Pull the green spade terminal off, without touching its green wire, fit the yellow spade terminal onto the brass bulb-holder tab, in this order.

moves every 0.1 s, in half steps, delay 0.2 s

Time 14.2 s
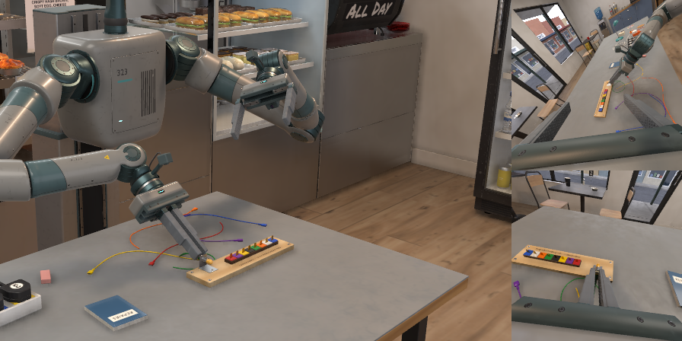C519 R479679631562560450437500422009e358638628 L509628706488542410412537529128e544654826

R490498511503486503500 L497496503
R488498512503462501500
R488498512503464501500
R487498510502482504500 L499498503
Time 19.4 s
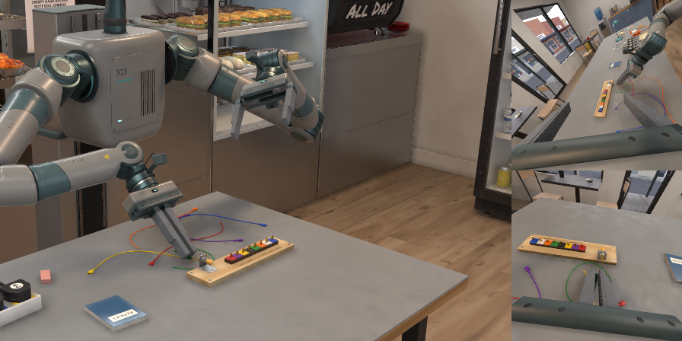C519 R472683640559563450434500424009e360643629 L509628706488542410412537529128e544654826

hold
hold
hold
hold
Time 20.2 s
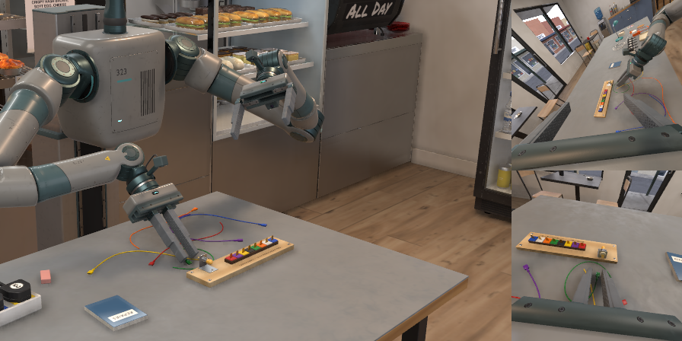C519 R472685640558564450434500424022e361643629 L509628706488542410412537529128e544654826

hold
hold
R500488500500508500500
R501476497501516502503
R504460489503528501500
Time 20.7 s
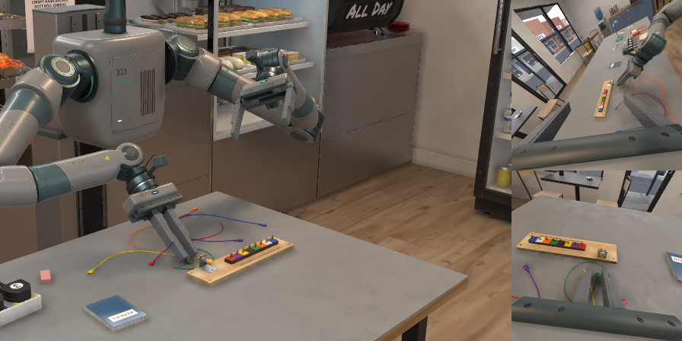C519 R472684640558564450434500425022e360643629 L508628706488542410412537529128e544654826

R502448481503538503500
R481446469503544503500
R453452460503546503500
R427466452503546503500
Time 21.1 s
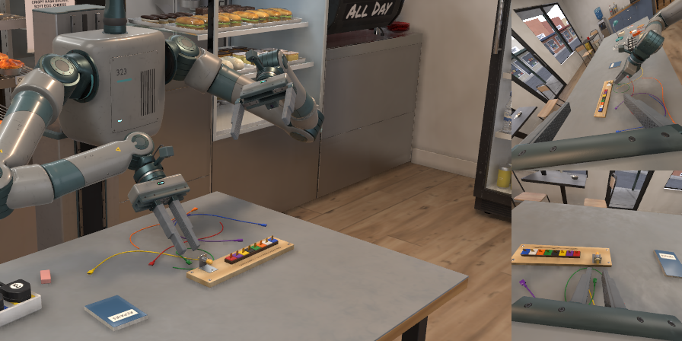C519 R472678637548566442423501436025e368645629 L509628706488542410412537529128e544654826

R411478451503546503500
R405490451503546503500
R402496455503546503503e467480495
R400500460503546501500e466450489
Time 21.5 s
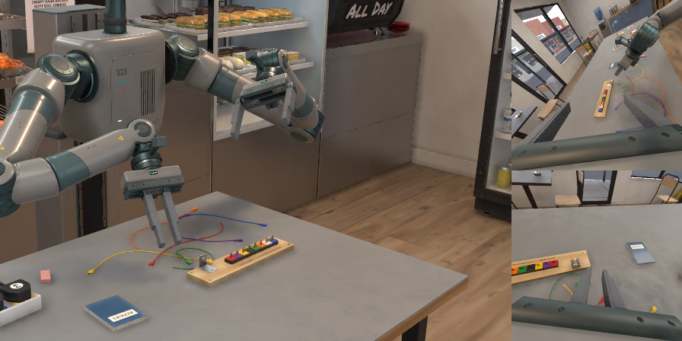C519 R460673629531568433409501459025e371643628 L508628706488542410412537529128e544654826

R396500466503546501500e465416481
R391502473501546502500e466394478
R390506482501546502500e472396482
R407510494501542502500e491402485
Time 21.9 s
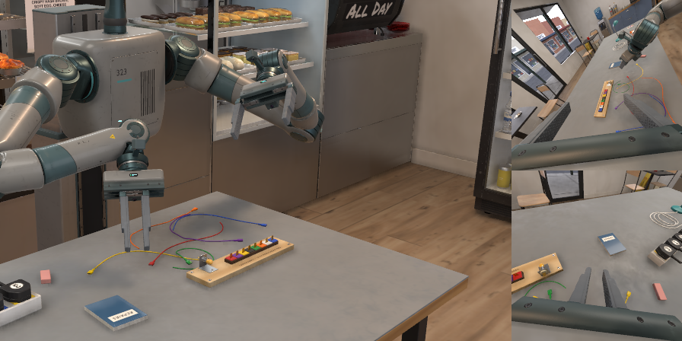C519 R443673622512569429401501485028e365635626 L509628706488542410412537529128e544654826

R428514507501538502500e513416485
R445516514501534502500e534428489
R455520521501534502500e553436491
R463522524499534503500e562442491 Le500500500
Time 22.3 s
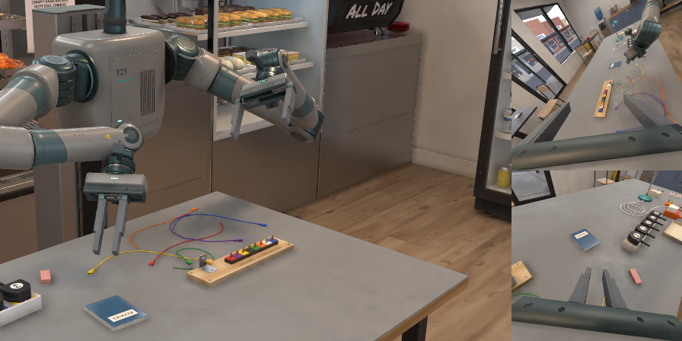C519 R428675621494569428400501509028e362618623 L508628706488542410412537529128e544654826

R472520526499528503500e566454491
R480514524499522503500e557466495 Le500504500
R490506516e537478498
hold
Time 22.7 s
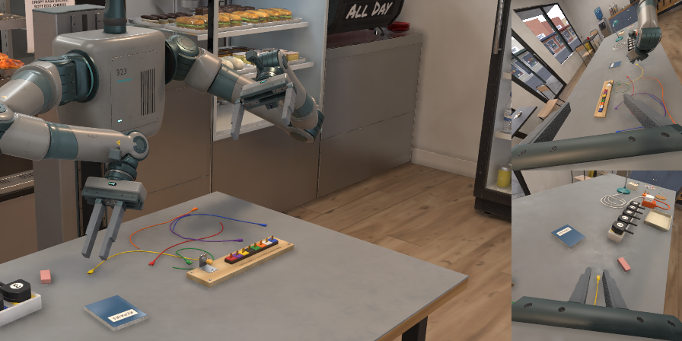C519 R422679625481568430404500527028e371608622 L509628706488542410412537529128e544654826

R497498503500502500500
hold
R499498503
hold
hold
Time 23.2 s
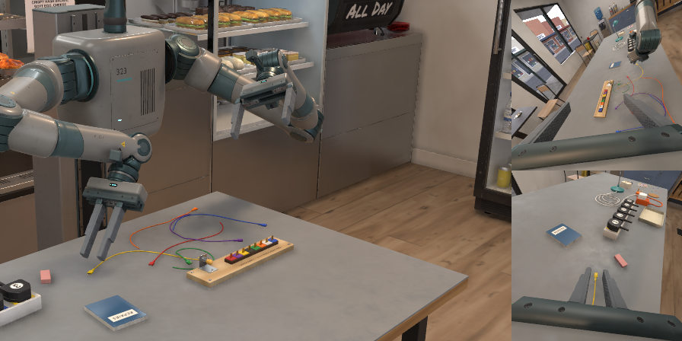C519 R421680626478568430405500531028e375606622 L508628706488542410412537529128e544654826

R498504496500500500495
R496510491500498500492
R492520488
R493524490500496500500
R496522495
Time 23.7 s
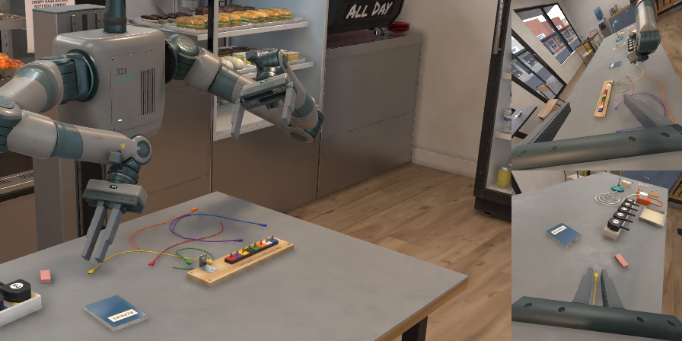C519 R421681625478568430405500530020e374606622 L509628706488542410412537529128e544654826

R499518498
R501512502497498499500
R501508502497498499497
hold
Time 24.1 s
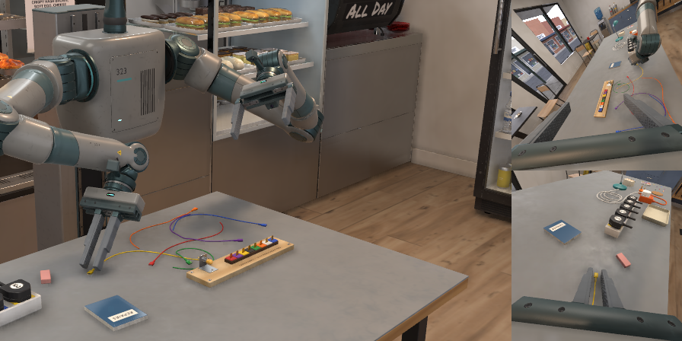C519 R420685624479568430404500529020e373608622 L508628706488542410412537529128e544654826

hold
hold
R499494503
R499490503
hold
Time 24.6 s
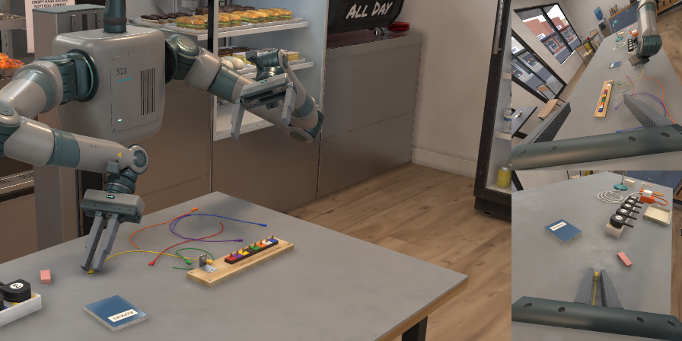C519 R421686624479568429404500528017e373609622 L508628706488542410412537529128e544654826

R499496503
R499502503
R499506503
hold
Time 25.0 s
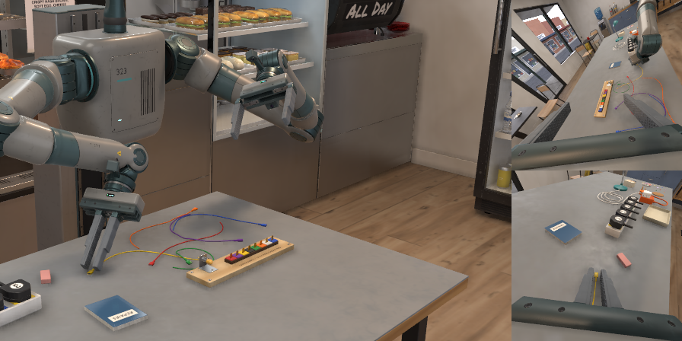C519 R420685624479568429404500528017e373608622 L508628706488542410412537529128e544654826

hold
hold
R501500502500500500497
hold
R501500502502500499497
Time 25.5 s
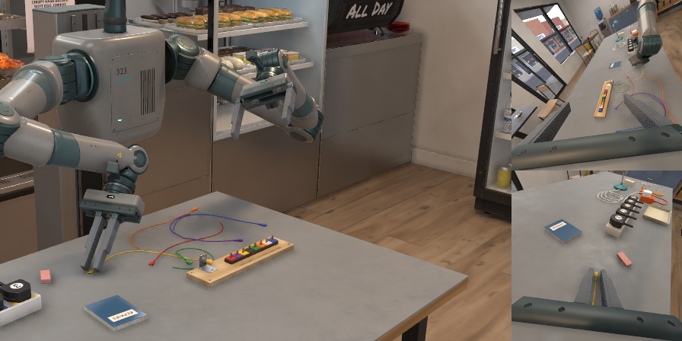C519 R420686624479568429404500528017e373609622 L508628706488542410412537529128e544654826

hold
hold
hold
R501498502500500500489
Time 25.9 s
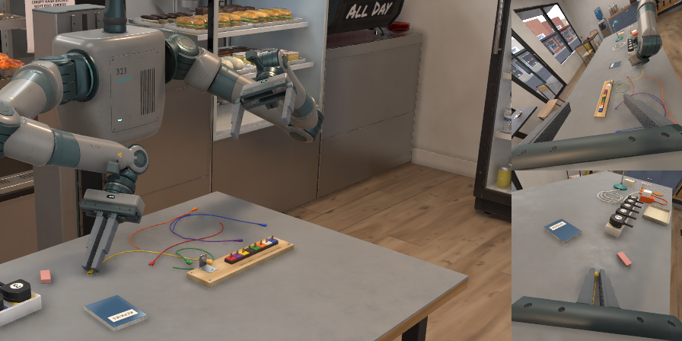C519 R420686624479568430404500528011e373609622 L508628706488542410412537529128e544654826

hold
R500498500500498500500
R498488501500494500500 L499498503
R500476500500486500500
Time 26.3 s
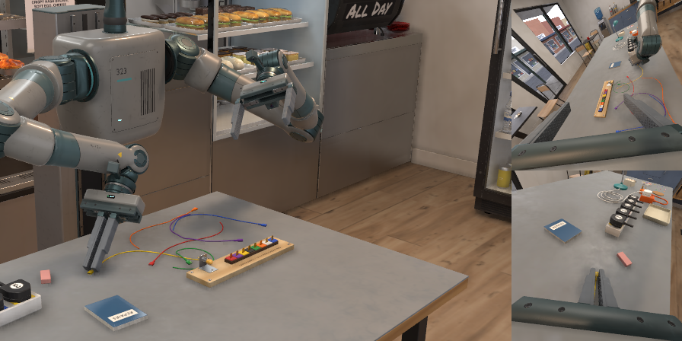C519 R421686624479568430404500528008e374609622 L509628706488542410412537529128e544654826

R507458490499476498500
R518444481499468498500
R544434480500462500500
R571430487500460500500
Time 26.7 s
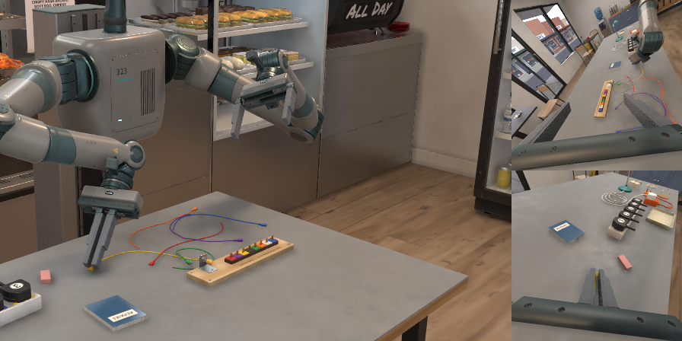C519 R421683623484568429402500522008e370607622 L509628706488542410412537529128e544654826

R599444500498460501500e532460498
R617464514497460499500
R624482524497460499500
R623494533499460498500
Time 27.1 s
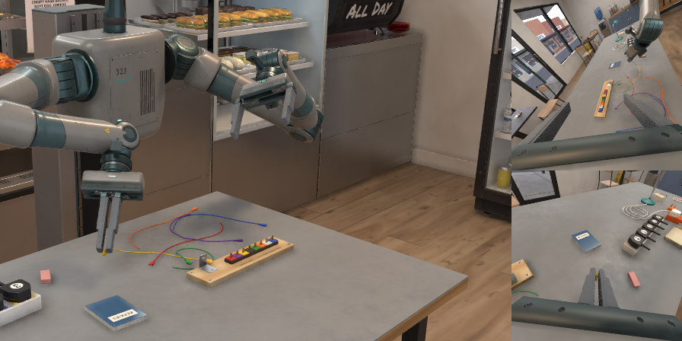C519 R431672621501568427400500499008e365601623 L508628706488542410412537529128e544654826

R618500540499460498500
R612504547501460497500
R606508552502460499500
R598516554502460499500e559500504
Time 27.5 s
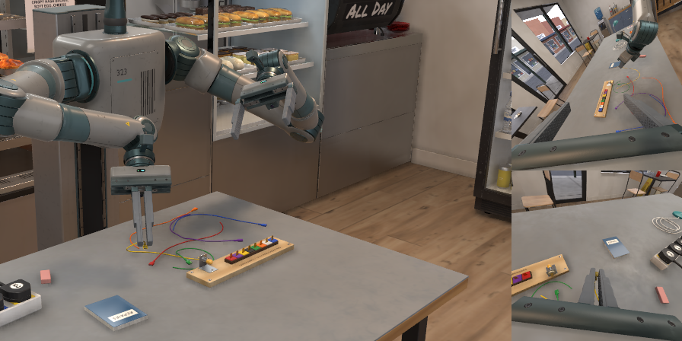C519 R452670625517568428403500476008e379598622 L509628706488542410412537529128e544654826

R573526548500458500500e531506501
R546534538499458498500e497514497
R524534520499458498500e460516494
R517528503499460498500
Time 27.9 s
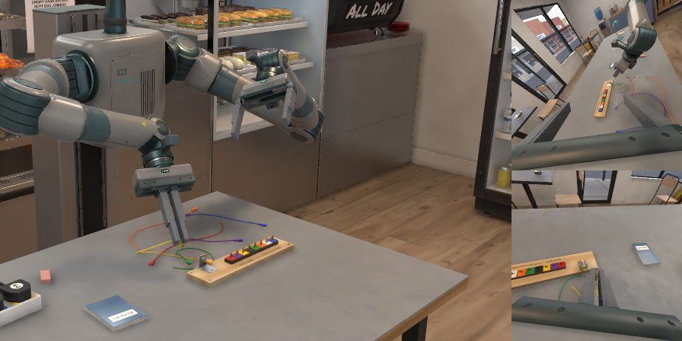C519 R469673634534568435411500454008e389598623 L509628706488542410412537529128e544654826

R515516493500464500500
R514508491502468499500
R510500493502474499500
R506498495502480499500e452508500
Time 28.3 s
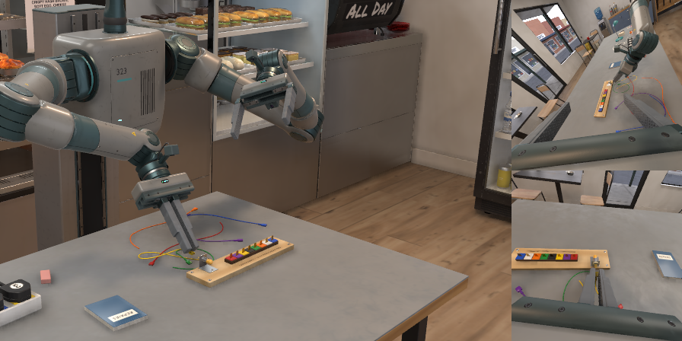C519 R473679635548567444424500435008e382600622 L508628706488542410412537529128e544654826

R504496498499488498500e471510500
hold
hold
R499498503
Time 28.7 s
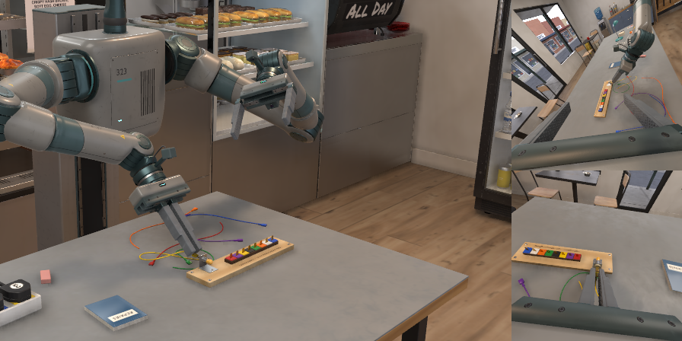C519 R475679634555568451434501425008e374601622 L509628706488542410412537529128e544654826

hold
hold
R500498500501500502500
R502498499
R503498497
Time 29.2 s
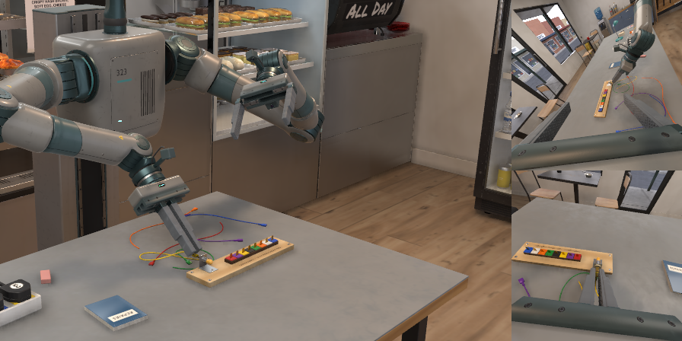C519 R475679634556567451434501425008e373601622 L509628706488542410412537529128e544654826

R504498498
R504498498
R505498497
R508498494
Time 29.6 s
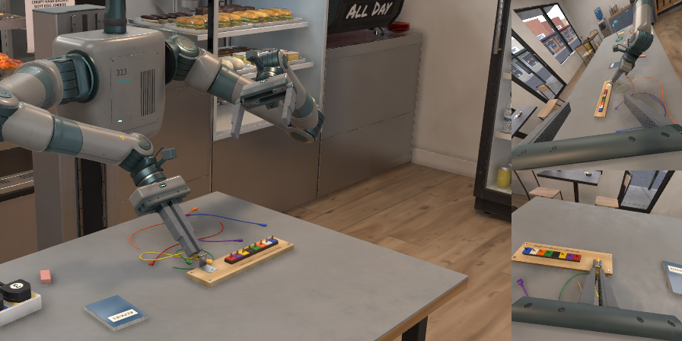C519 R476679633555568452434500425008e373601622 L509628706488542410412537529128e544654826

R511498490
R511498490
hold
hold
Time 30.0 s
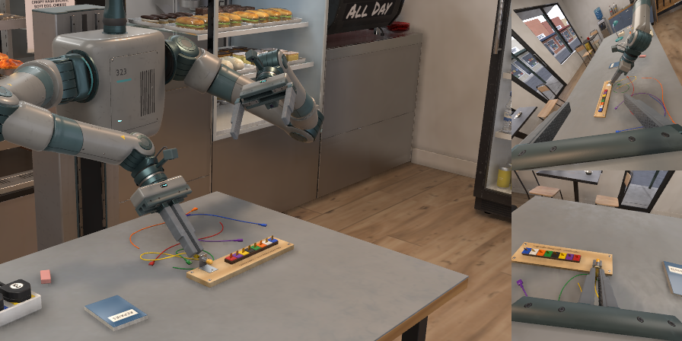C519 R476679633555569452434500425008e374601622 L508628707488542410412537529128e544654826

R515498489496500495500
R519500484495500494500
R522500481
R524498480495500494500
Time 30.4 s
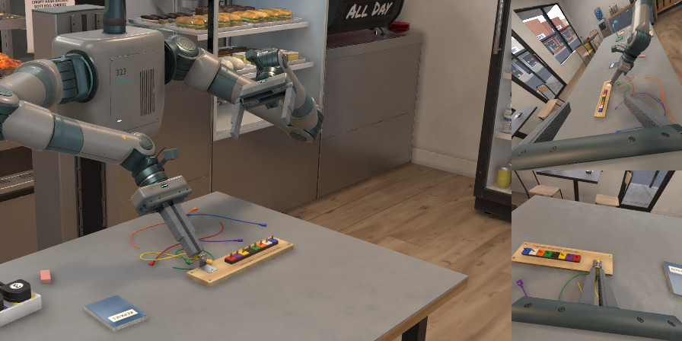C519 R476679633555569452434500425008e374601622 L508628707488542410412537529128e544654826

R525498477
R527498477
R528498476
R528496474492500493500
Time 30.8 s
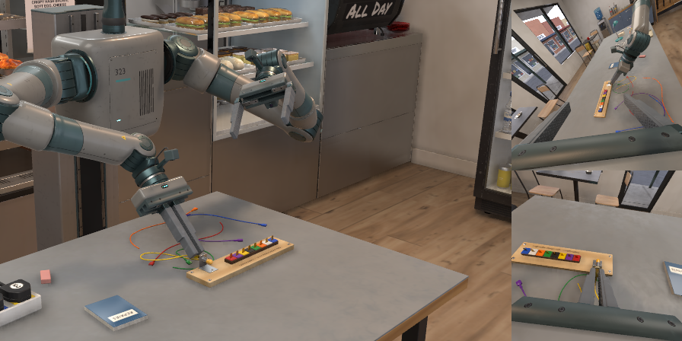C519 R476679633555569452434500425008e374601622 L508628707488542410412537529128e544654826

R529496473 L501500497
R528496476
R520498482495500494500
R511498490497500495500
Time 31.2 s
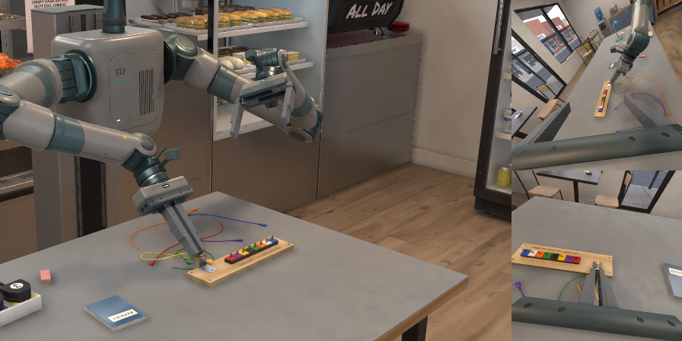C519 R478679632555568452434500425008e375601622 L508628707488542410412537529128e544654826

R505498497498500496500 L501500502
R499498503499500498500
R496498506
R494498507 L499498503
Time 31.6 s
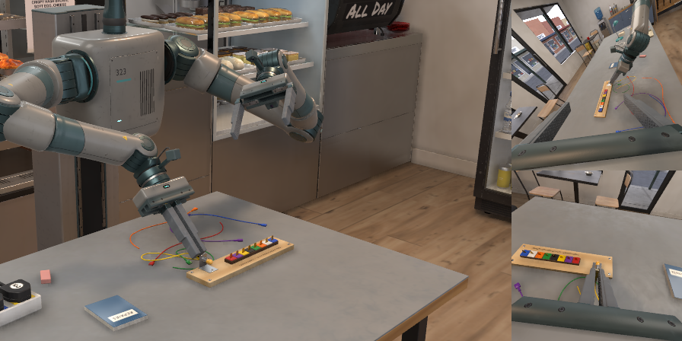C519 R478679632555568452434500425008e375601622 L509628706488542410412537529128e544654825

hold
R493498508
hold
hold
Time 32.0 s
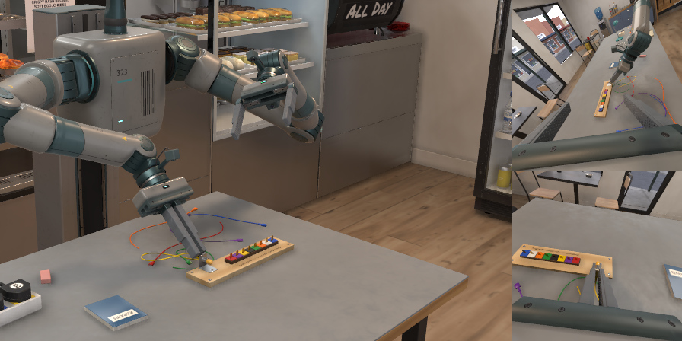C519 R478679632556567451434500425008e374601622 L509628706488542410412537529128e545654826

R495498504503500501516
R497496503503500501521 L497498503
R497488503503500503500
R496478506503500505526 L499498503
R490458511505500506500
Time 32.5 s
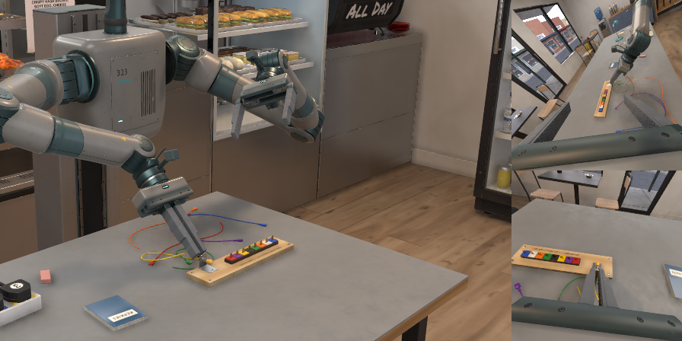C519 R478679632556567452435501424008e373602622 L509628706488542410412537529128e544654826

R483440516506500508524
R478430519507500510500
R473420523507500510500
R471418527507500510500e478444510
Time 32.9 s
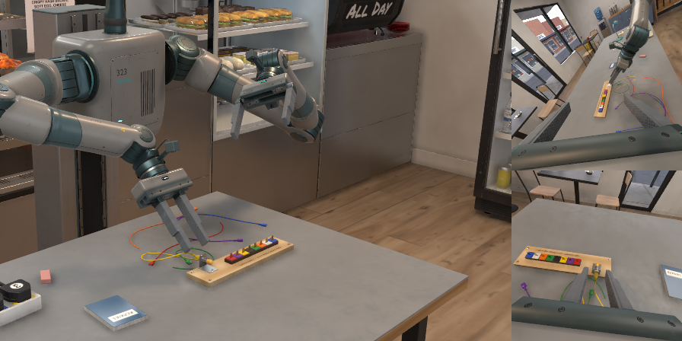C519 R476673633554570454435501424040e371598622 L508628706488542410412537529128e544654825

R471422527506500508500 L499498503
R475436523505500506500
R482452517504502505500
R488472512
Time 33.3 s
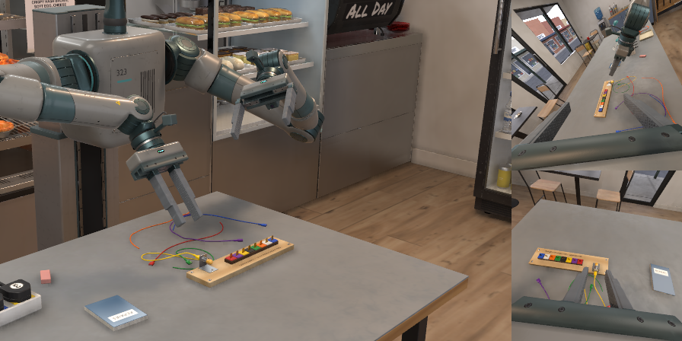C519 R472660637550575457435500424040e367589624 L509628706488542410412537529128e544654826

hold
hold
hold
hold
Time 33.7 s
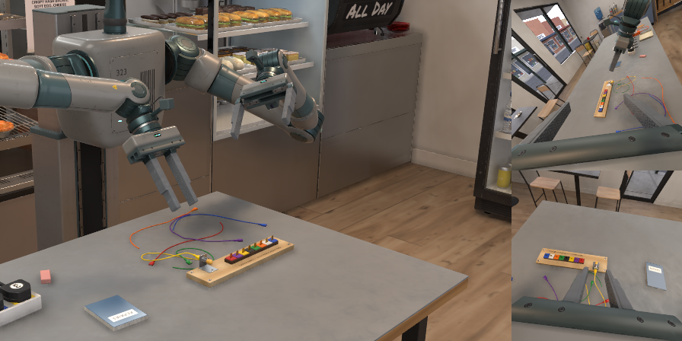C519 R469654639549577458434500425040e365586625 L509628706488542410412537529128e544654826

hold
hold
hold
hold
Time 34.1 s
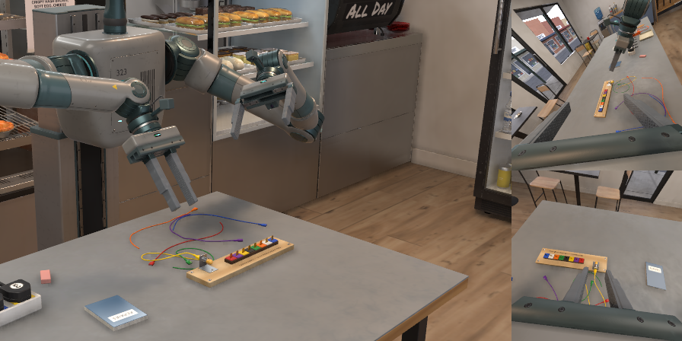C519 R469654639548577458434500425040e365586625 L509628706488542410412537529128e544654826

hold
hold
hold
hold
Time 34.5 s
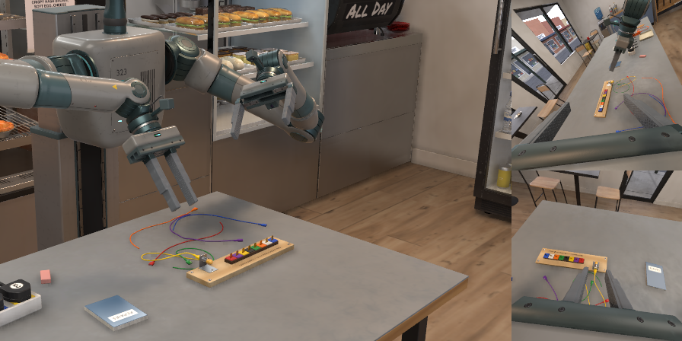C519 R469654639548577458434500425040e365586625 L509628706488542410412537529128e544654825

done
